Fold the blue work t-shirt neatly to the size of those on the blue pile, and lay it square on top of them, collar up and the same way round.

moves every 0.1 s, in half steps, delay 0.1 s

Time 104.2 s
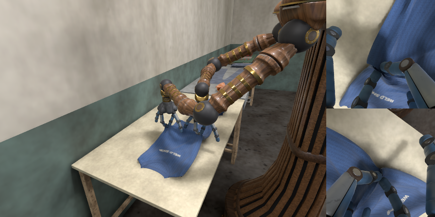C523 R547649498500600500431500428000t500490674i616500677m500508673r379500675e589562592 L497649527500600500570500572002t500512675i616500677m499490674r385500677e540585432

R502476502 L504476499
R502466502 L504466499
R502456502 L502456502
R502450502e489472504 L502448502e482480503
R502446502 L504446501e480476504
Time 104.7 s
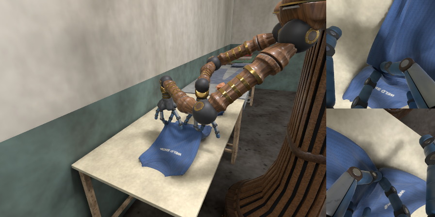C523 R547641498500600500431500428000t500490674i616500677m500508673r379500675e588558593 L497641527500600500569500572002t500512675i616500677m499490674r385500677e538582432

R502446500 L502446500
R502446500 L502446502
R502446502 L502444502e474464501
R504446501 L504444501e464448493
R502446502 L502446500e464442493
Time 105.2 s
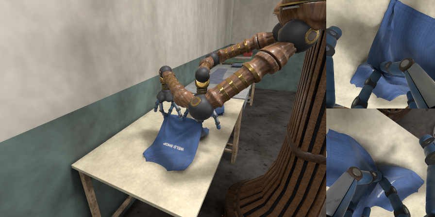C523 R547626498500600500431500428000t500490674i616500677m500508672r379500675e585551595 L497626527499600500570501572002t500512675i616500677m499490674r385500677e532574430

R502446500 L502446500e466442494
R504448499 L502446502e466440494
R504454501 L502452502e468440494
R502464502 L502462502e475446495
R502474502 L502472502e481458498
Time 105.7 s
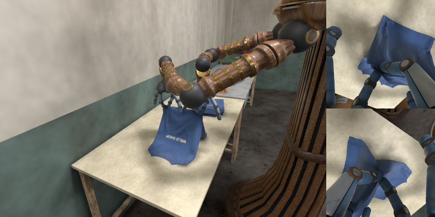C523 R547612498500600500431500428000t500490674i616500677m500508672r379500675e583545595 L497612527499600500570501572002t500512675i616500677m499490674r385500677e523558428

R502484500 L504482501e487470498
R504492499 Le494486501
hold
hold
R502498502
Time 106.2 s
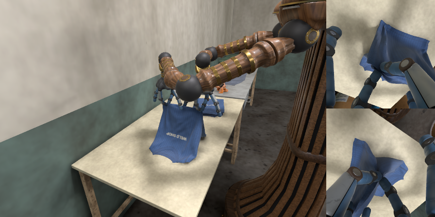C523 R547610498500600500431500428000t500490674i616500677m500508672r379500675e583544595 L497609527500600500570500572002t500512675i616500677m499490674r385500677e522554427

hold
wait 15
R504496499 L504494497
R505492495500498500500 L502492491500498500500
R506486489 L503486483500496500500
R507482484500496500500 L504482477500496500500e494476479
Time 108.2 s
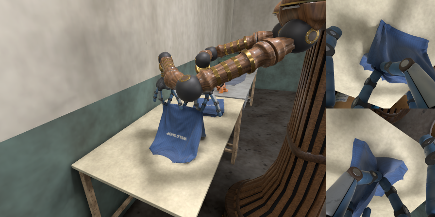C523 R547609497500600500431500427000t500490674i616500677m500508672r379500675e582543594 L497609526500600500569500573002t500512675i616500677m500490674r385500677e522554425

R508476480500494500500 L502476467500494500500e488458470
R508472476500492500500 L503470461500492500500e493468465
R509470474500492500500 L502468459500492500500e499482465
R509470472500492500500 L502468459500492498500e499472462
R509470474500492500500 L502470459500492498500e495456462
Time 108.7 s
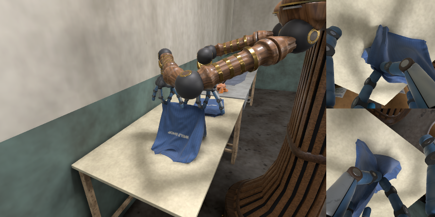C523 R549602490500600500436500423000t500490674i616500677m500508672r379500675e578539589 L497602516499600500564500577002t500512675i616500677m500490674r385500677e520545414

R509470474500492500500 L502470459500492500500e499464464
R509470474500492500500 L504468458500492500500m500527480
R509470472500492500500 L504468458500492498500
R509470474500492500500 L502468459498492498500e502468467
R511470473500492500500 L500470459498492500500e499448464
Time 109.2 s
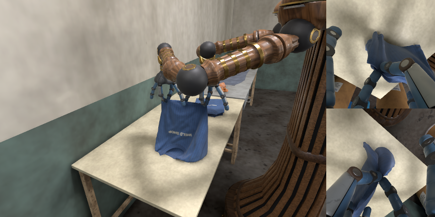C523 R550594482500600500442500418000t500490674i616500677m500508672r379500675e574534582 L497594504500600501558499582002t500512676i616500677m500490675r385500677e521538402

R509468474500492500500 L502468459500492500500e505462462
R509470474500492500500 L505468460500492498500e508480468
R508476478500494500500 L504474467500494498500t500481487
R507480484498496500500 L503480475500496500500
R506486491498496500500 L503486483498496500500
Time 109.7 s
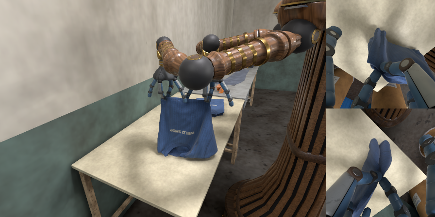C523 R552587475500600500448501414000t500490674i616500677m500508672r379500675e572530576 L497586493500600501552500585002t500512676i616500677m500490675r385500677e524531393

R505492495 L502490491
R504494499
hold
hold
hold
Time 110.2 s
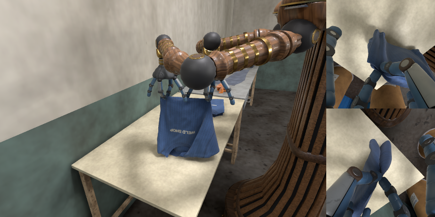C523 R552585474500600500449500414000t500490674i616500677m500508672r379500675e571530575 L497585491500600500551500586002t500512676i616500677m500490675r385500677e524531392

hold
hold
hold
hold
hold
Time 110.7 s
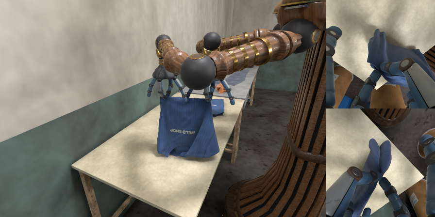C523 R552585474500600500449500414000t500490674i616500677m500508672r379500675e571530575 L497585491500600500551500586002t500512676i616500677m500490675r385500677e524531392

hold
hold
hold
hold
hold
hold
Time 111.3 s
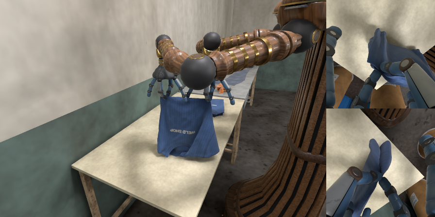C523 R552585474500600500449500414000t500490674i616500677m500508672r379500675e571530575 L497585491500600500551500586002t500512676i616500677m500490675r385500677e524531392

hold
hold
hold
hold
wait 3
R505500503 L505500503
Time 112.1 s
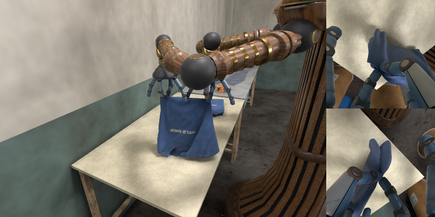C523 R552585474500600500449500414000t500490674i616500677m500508672r379500675e571530575 L497585491500600500551500586002t500512676i616500677m500490675r385500677e524531392

R505502507 L505504507
R507504513498500502500 L507512513
R508508519e509506523 L509518517498500500500
R511514526498500500500e510506531 L511526524496500503500
R514516532496500501500 L512532530496500503500
